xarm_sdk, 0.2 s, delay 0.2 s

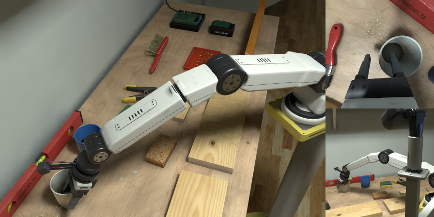R 829 -69 61, 49 -9 -86, -9 -99 5, 44. Camera 820 470 805, -33 -67 -67, -90 44 0
arm.set_servo_cartesian([829.3, -69.1, 61.0, 176.5, -29.9, -3.1])
arm.set_gripper_position(556)

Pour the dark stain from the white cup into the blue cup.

arm.set_servo_cartesian([809.1, -67.3, 112.3, 176.5, -30.0, -3.1])
arm.set_gripper_position(850)
